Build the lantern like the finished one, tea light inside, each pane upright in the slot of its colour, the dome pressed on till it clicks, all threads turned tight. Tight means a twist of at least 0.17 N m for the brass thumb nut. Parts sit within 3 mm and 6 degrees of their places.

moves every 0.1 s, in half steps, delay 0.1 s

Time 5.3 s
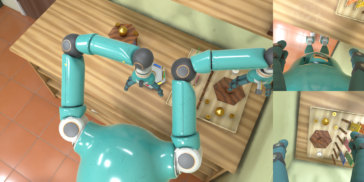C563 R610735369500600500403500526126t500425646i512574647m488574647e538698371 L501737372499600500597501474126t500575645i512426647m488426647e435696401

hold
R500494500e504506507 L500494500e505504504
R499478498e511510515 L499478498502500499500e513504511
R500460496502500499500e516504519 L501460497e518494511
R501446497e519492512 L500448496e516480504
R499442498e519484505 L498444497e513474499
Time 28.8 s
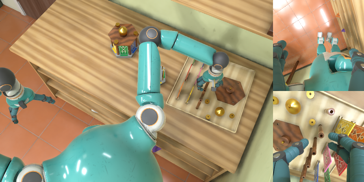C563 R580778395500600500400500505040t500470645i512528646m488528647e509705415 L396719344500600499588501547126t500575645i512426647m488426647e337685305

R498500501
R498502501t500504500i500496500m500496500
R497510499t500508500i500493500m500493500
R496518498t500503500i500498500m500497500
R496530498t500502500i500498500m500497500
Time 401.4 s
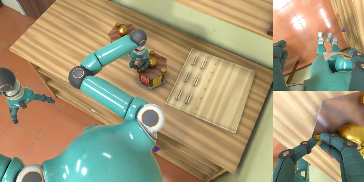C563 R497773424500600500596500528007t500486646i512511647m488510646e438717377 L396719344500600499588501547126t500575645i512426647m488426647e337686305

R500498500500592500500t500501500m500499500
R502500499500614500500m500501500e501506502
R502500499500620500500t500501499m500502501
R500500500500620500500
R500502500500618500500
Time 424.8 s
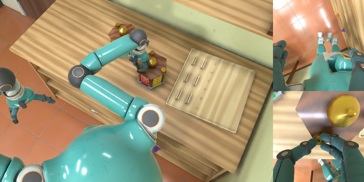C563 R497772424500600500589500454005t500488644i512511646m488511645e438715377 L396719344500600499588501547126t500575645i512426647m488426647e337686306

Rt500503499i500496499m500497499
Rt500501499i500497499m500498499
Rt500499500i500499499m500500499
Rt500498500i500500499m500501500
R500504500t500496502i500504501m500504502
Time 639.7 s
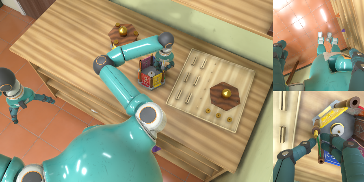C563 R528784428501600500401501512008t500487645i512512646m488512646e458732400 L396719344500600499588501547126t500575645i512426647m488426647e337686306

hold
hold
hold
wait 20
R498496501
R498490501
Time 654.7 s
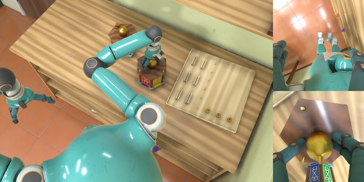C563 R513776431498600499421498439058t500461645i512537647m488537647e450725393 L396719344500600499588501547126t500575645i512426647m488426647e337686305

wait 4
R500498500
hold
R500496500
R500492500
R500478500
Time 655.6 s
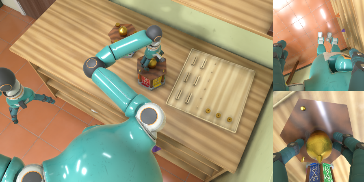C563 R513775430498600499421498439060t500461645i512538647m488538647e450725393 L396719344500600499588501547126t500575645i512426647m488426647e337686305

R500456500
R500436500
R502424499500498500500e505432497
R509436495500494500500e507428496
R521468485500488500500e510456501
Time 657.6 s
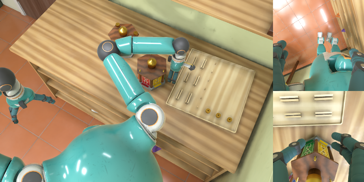C563 R541772410500600500457500410045t500469646i512530647m488531647e467712405 L396719344500600499588501547126t500575645i512426647m488426647e337686306

R557528455t500507498i500494499m500494499
R572540444t500504500i500496500m500496500e581508536
R579546438t500506499i500495499m500495499
R580546435t500512496i500490497m500490497
R582546434t500502500i500498500m500498500
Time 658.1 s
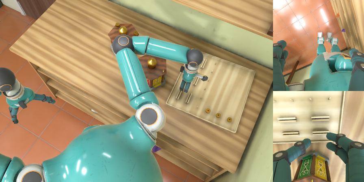C563 R561783395500600500457500410025t500479644i512522646m488522646e489715415 L396719344500600499588501547126t500575645i512426647m488426647e337686306

R582548434t500508498i500493499m500493499
R582548434t500494503i500503502m500503502
R579544438t500495502
R564534451i500504501m500504501
R543524466
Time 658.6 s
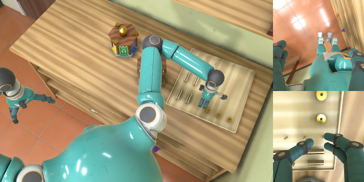C563 R582795379499600500457500410026t500478645i512521647m488521647e519722417 L396719344500600499588501547126t500575645i512426647m488426647e337686305

R520512483
hold
hold
hold
R498510501
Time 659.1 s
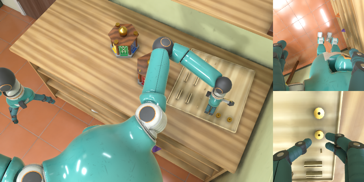C563 R585796377500600500457500410028t500477646i512522647m488522647e523723416 L396719344500600499588501547126t500575645i512426647m488426647e337686306

R498522501
R498534501
R500542500
R500536500
R500524500
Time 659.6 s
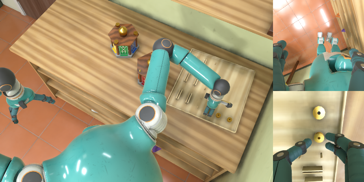C563 R584804377500600500457500410028t500477646i512522647m488522647e524727416 L396719344500600499588501547126t500575645i512426647m488426647e337686306

R500512500
hold
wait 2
Rt500505500i500495500m500495500
hold
Rt500505500i500495500m500495500
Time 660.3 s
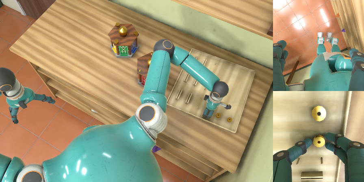C563 R584807377500600500457500410024t500479646i512520647m488520647e524727416 L396719344500600499588501547126t500575645i512426647m488426647e337686306

Rt500505500i500495500m500495500
Rt500501500i500495500m500495500
Rt500502500i500499500m500499500
Rt500507497i500495498m500496498
Rt500514494i500492496m500492496
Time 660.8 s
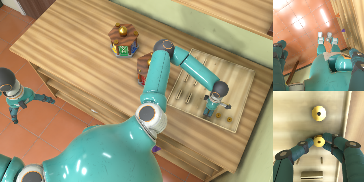C563 R584807377500600500457500410018t500481646i512517647m488516647e524727416 L396719344500600499588501547126t500575645i512426647m488426647e337686306

Rt500517492i500488495m500489495
Rt500515494
R500490500
R500470500
R491456508500494500500
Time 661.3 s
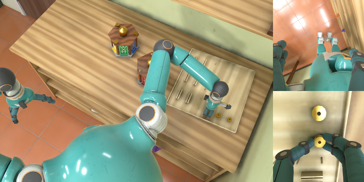C563 R584805377500600500457500410014t500484645i512516646m488515646e523726416 L396719344500600499588501547126t500575645i512426647m488426647e337686306

R476452519500484500500
R455450533500472500500
R431448552500462500500
R415446565500456500500
R408446569500454500500
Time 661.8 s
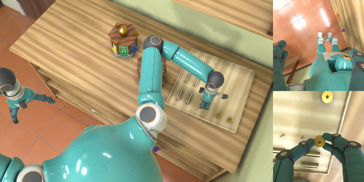C563 R572791386500600500480500402014t500484645i512516646m488515646e502719417 L396719344500600499588501547126t500575645i512426647m488426647e337686306

R406446569498454501500
R406446569499454503500
R408446569501454502500
R410444568501454502500e399462450
R410446568500454500500e412466445
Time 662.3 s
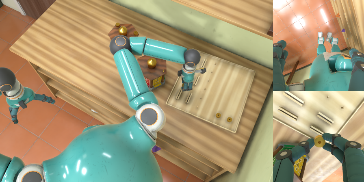C563 R547776404500600500523500403014t500484645i512516646m488515646e470710407 L396719344500600499588501547126t500575645i512426647m488426647e337686306

R410446568500454500500
R423458559499462503500
R440482544499472503500
R462502529501482502500
R481516516
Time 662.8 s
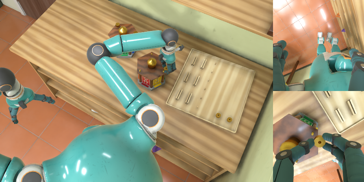C563 R527766419500600500555500416014t500484645i512516646m488515646e455707395 L396719344500600499588501547126t500575645i512426647m488426647e337686306

R493518504
R500512500
R500504500
hold
hold
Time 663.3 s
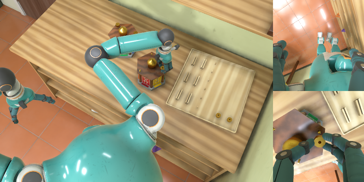C563 R525769420500600500556500417014t500484645i512516646m488515646e455708395 L396719344500600499588501547126t500575645i512426647m488426647e337686306

R503500501
R504502502
R505506504
R506506503
R506506503
R505506504
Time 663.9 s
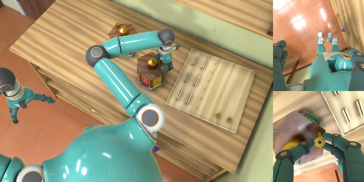C563 R527770421500600500556500417014t500484645i512516646m488515646e456709397 L396719344500600499588501547126t500575645i512426647m488426647e337686306

R502508503
R501506502
R501506502
R500506500
R500506500
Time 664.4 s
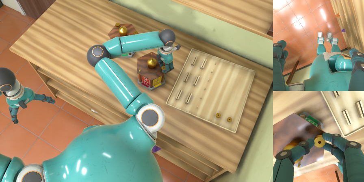C563 R527772422500600500556500417014t500484645i512516646m488515646e456710397 L396719344500600499588501547126t500575645i512426647m488426647e337686306

R500506500
R500506500
R500506500
R500506500
R500508500
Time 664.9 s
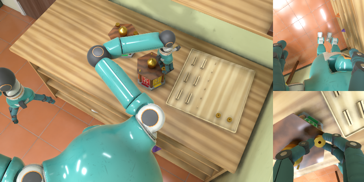C563 R527774422500600500556500417014t500484645i512516646m488515646e456711398 L396719344500600499588501547126t500575645i512426647m488426647e337686306

R500508500
R500506500
R500504500
R500504500
hold
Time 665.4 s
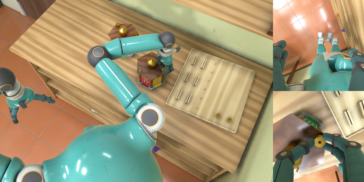C563 R527775422500600500556500417014t500484645i512516646m488515646e456712398 L396719344500600499588501547126t500575645i512426647m488426647e337686306

hold
R500500500500516500500
R500500500500536500500
R501500502500558500500
R503500501500572500500
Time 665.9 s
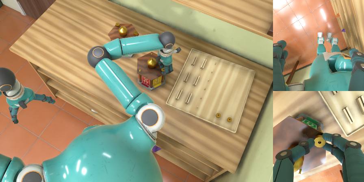C563 R527776422500600500540500409014t500484645i512516646m488515646e456714398 L396719344500600499588501547126t500575645i512426647m488426647e337686306

R502500499500584500500
R502502499500590500500e501506502
R502502499500592500500
R502500499500592500500
R502500499500592500500
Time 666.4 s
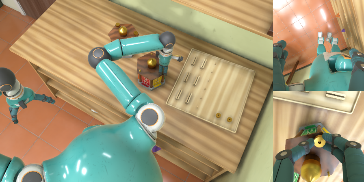C563 R528776422500600500454500411014t500484645i512516646m488515646e456716398 L396719344500600499588501547126t500575645i512426647m488426647e337686306

R501502497500588500500
R501502497500578500500
R501500497500564500500
R499500498500548500500
R499500498500534500500
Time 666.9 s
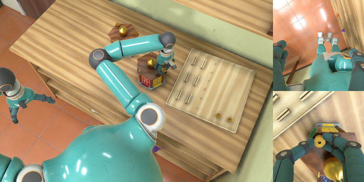C563 R528776421500600500409500458014t500484645i512515646m488515646e456719399 L396719344500600499588501547126t500575645i512426647m488426647e337686306

R500500500500518500500
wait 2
Rt500510496i500491497m500492498
Rt500503499i500497499m500497499
Rt500499500i500501500m500501500
Rt500498500i500502500m500502500
R500502500t500497500i500503500m500504500
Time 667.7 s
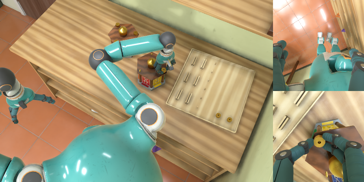C563 R528776421500600500406500465018t500482645i512517646m488517646e456719399 L396719344500600499588501547126t500575645i512426647m488426647e337686306

hold
Ri500502500
Rt500499500
R500498500t500499500
R500494500t500499500i500501500
R500490500501500502500t500499500m500501500
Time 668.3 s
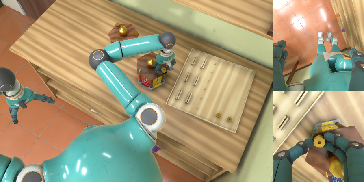C563 R528775421500600500406500465023t500479645i512520646m488520646e456719399 L396719344500600499588501547126t500575645i512426647m488426647e337686306

R499482498499500505500
R499478498498500508500e513470506
R500484500
hold
hold
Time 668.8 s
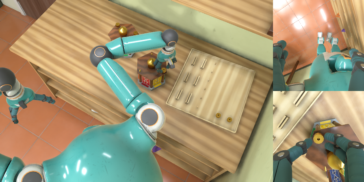C563 R528771421496600499406496465024t500479645i512520646m488520646e458714400 L396719344500600499588501547126t500575645i512426647m488426647e337686306

hold
Rt500505500i500492500m500493500
Ri500491500m500491500
Rt500505500i500496500m500496500
Rt500505500i500496500m500496500
Rt500501500i500499500m500501500
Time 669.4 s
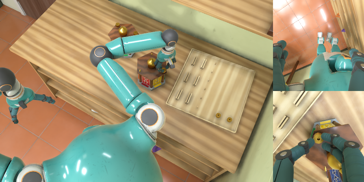C563 R528772421496600499406496465010t500485645i512512646m488514646e458714400 L396719344500600499588501547126t500575645i512426647m488426647e337686306

Rt500504498i500496499m500497499
Rt500503500i500498500m500497500
Rt500505498i500497499m500497499
Rt500509497i500494498m500494498
Rt500500501i500500501m500500501
Rt500501500i500498500m500498500
Rt500495502i500503501m500502501
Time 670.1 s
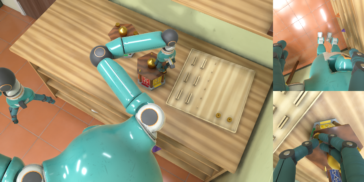C563 R528772421496600499406496465001t500491644i512509646m488510646e458714400 L396719344500600499588501547126t500575645i512426647m488426647e337686306

R498500501498480501500t500497501
R498500501498448501500m500501501
R500500500500426500500m500501501
R500500500500418500500
R498502501500416500500
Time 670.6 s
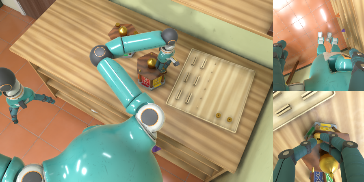C563 R527772421497600497433495426006t500488645i512511646m488511647e458713399 L396719344500600499588501547126t500575645i512426647m488426647e337686306

R499504503500416500500e497486495
R501506502500434500500
R500510500500468500500
R499512498500518500500
R500508500500572500500
